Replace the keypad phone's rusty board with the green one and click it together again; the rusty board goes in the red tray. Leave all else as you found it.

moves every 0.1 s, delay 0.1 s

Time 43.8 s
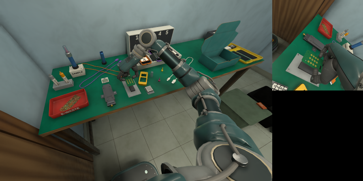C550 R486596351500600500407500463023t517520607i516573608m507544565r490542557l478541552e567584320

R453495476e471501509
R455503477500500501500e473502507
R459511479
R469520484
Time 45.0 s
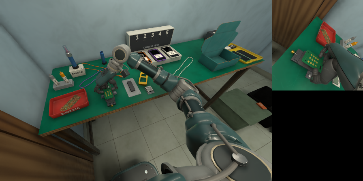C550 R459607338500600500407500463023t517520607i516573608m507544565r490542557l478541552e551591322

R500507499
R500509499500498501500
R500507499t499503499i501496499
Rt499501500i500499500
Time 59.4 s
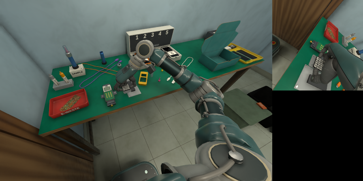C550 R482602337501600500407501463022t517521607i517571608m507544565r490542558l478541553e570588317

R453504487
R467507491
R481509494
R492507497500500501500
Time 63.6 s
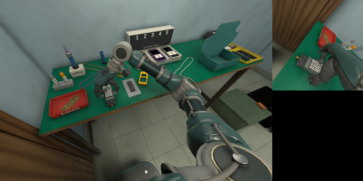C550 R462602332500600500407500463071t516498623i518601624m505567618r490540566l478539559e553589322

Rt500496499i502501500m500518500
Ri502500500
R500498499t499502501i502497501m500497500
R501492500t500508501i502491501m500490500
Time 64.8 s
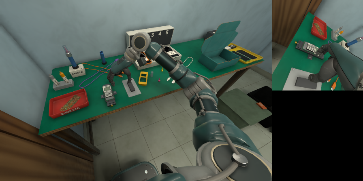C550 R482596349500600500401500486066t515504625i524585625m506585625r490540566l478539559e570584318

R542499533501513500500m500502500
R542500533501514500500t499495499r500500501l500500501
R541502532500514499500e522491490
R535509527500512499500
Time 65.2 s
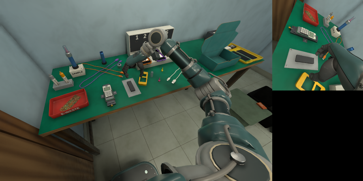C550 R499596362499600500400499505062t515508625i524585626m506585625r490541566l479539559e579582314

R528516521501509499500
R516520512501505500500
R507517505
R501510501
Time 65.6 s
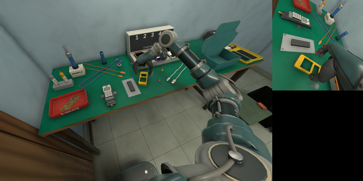C550 R509602370500600500401500515062t515508624i524585626m506585625r490541566l479539560e583582311

hold
R499500499
hold
hold
R499503498
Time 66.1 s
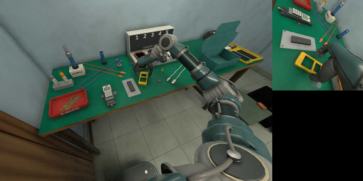C550 R509604371500600500401500515062t515508624i524585626m506585625r490541566l479539560e583583311

R499508498
R499510499
R500510499
R499509499
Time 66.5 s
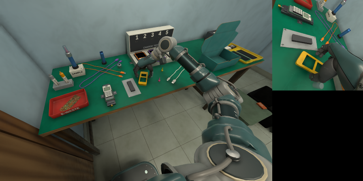C550 R509608371500600500401500515062t515508624i524585626m506585625r490541566l479539560e584584310

R500508499
R499504499
hold
hold
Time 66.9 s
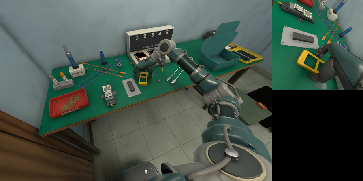C550 R509610371500600500401500515062t515508624i524585626m506585625r490541566l479539560e584585309

Rt500506500i500496500m500495500
hold
Rt500506500i500496500m500495500
Rt500504500i500495500m500495500
Rt500504500i500495500m500495500
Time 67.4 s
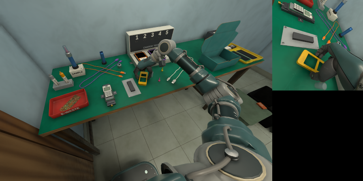C550 R509610371500600500401500515051t515514624i524581626m506580625r490541566l479539560e584585309

Rt500504500i500495500m500495500
Rt500499500i500494500m500501500
Rt501517497i499492498m500493498r500500499l500500499
Rt503535491i498484497m500484495r500500497l500500497
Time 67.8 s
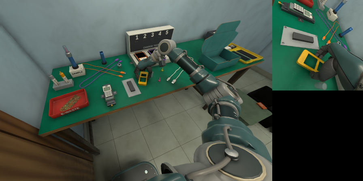C550 R509610371500600500401500515048t515514625i524577626m506577625r490541566l479539560e584585309

Rt505548482i498478494m499478492l501500497
Ri498477494m499478492r500500497
Rt505547481i498474493m499476491r500500497l501501497
hold
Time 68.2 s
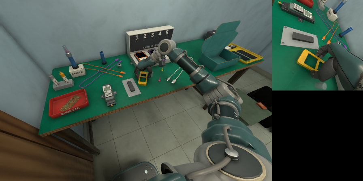C550 R509610371500600500401500515043t515518624i524576625m506576625r490540563l479539557e584585309

Rr500500497
Rr500500497l500500498
hold
R500496498r500501497l500500498
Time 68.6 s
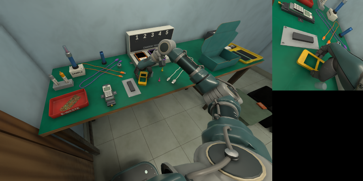C550 R509610371500600500401500515043t515518624i524576625m507576625r491540560l479540554e584585309

R500491498
R499480499
R497471498r499501499l500501499
R488462492500497500500
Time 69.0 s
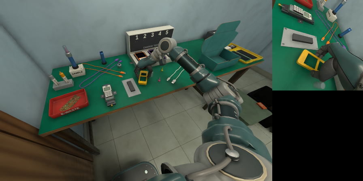C550 R509607370500600500401500515043t515518624i524576625m507576625r491541557l479540552e584584310

R477462484500494500500
R464473477500489500500r500501499l500501499
R456488472500487500500
R452497469500485500500
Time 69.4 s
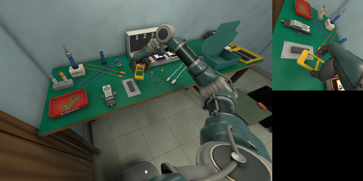C550 R499593364500600500400500505043t515518624i524576625m507576625r490542556l478541551e575581317

R452499468500485500500
R452500468500485500500
R452500468500486500500e467503512
R452501468500485500500e465502511
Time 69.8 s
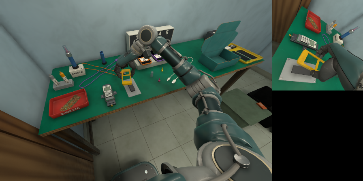C550 R482593353500600501401500487043t515518624i524576625m507576625r490543556l478542551e566583320

R453502470500485501500e464502510
R459510474499487501500
R468518479500490500500
R481522487500495500500
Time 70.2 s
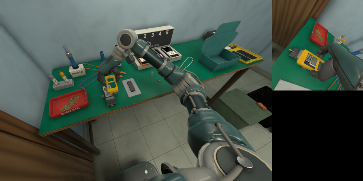C550 R462595341500600500406500466043t515518624i524576625m507576625r490543556l478542551e550585324

R492519493
R498512497
hold
hold
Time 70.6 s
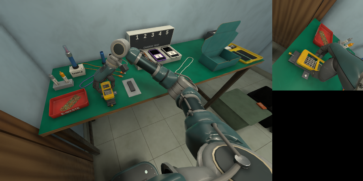C550 R459602338500600500407500463043t515518624i524576625m507576625r490543556l478542551e549588323

hold
R501502499t506546481m499476492
R501505499500501499500
R501507499
R500507499
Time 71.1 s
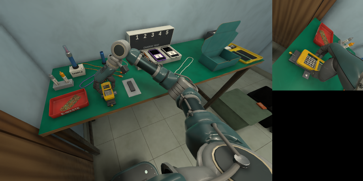C550 R459603339500600500407500464043t515518624i524576625m507576625r490543556l478542551e550588323

R500508499
R500508499
R500510499
R500514499
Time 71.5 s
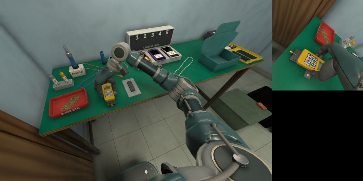C550 R459605339500600501407500464043t516518624i524576625m507576625r490543556l478542551e550590323

R500517499
R500520499
R500520499
hold
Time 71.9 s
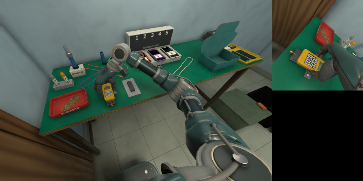C550 R459606339499600501407500464043t516517624i524575625m507575624r490543556l478542551e550590323

hold
R500512500
R500507500
R500502500
R500497499
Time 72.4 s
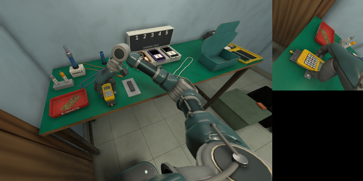C550 R459606339500600501407500464043t516517624i524575625m507575624r490543556l478542551e550590323

R500497499
hold
hold
Rt501526494i498487498m499488497
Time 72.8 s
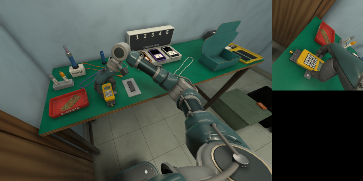C550 R459605338500600500407500464043t516517624i524575625m507575625r490543556l478542551e550590323

Rt500499500i500499500m500499500
Ri500501500m500501500
Rt500499500i500501500m500501500
Rt500499500i500502500m500502500
R500499499t500498500i500502500m500502500
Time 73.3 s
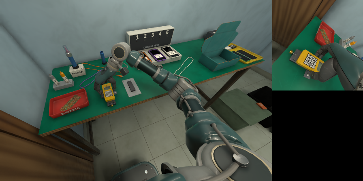C550 R459605338500600500407501464049t516514624i524577625m507578625r490543556l478542551e550590323

Rt500493500i500508500m500508500r500500503l500499503
Ri500509500m500509500r500499504
Rt499496500i499506500m500506500r500498507l501498506
Rt499500500i499500500m499500500l500499503
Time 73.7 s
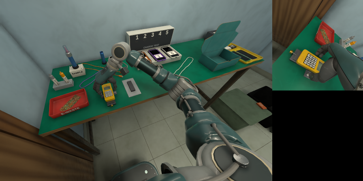C550 R459605339501600500407501464064t516508624i524586626m507586625r490541560l478540554e550589323

R499496499t500496500i499503500m500504500r500500504
R499489499t500495500i500504500m500504500r500500502l500500502
R500478499t500496500r500500502
R501469499
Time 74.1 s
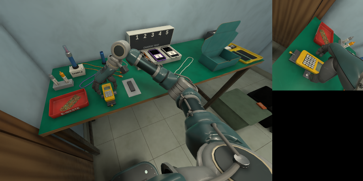C550 R459601339501600500407501464071t515504624i524589626m507590625r490541564l478540557e549587324

R508463499r500500502l500500502
R519462500
R530468502l501500501
R537480503l501499501
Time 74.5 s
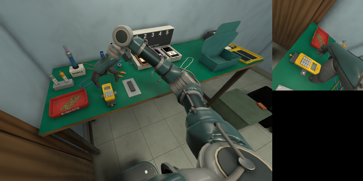C550 R464588339501600500407501464071t515503624i524590626m507590625r490541566l478540559e550582325

R534490502
R525495501
R514497500
hold
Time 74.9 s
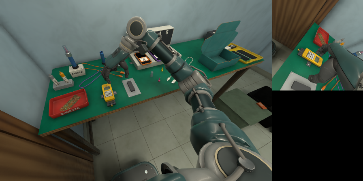C550 R476584340500600500407500464071t515503624i524590626m507590625r490541566l479539560e559580324

hold
hold
hold
hold
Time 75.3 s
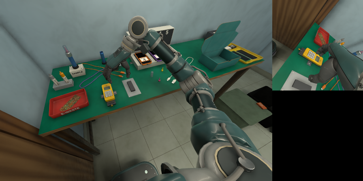C550 R477584340500600500407501464071t515503624i524590626m507590625r490541566l479539560e560580324

hold
hold
hold
hold
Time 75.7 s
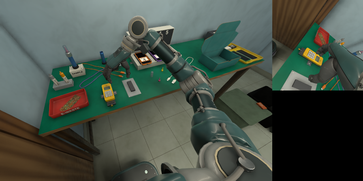C550 R477584340501600500407501464071t515503624i524590626m507590625r490541566l479539560e560580324

done
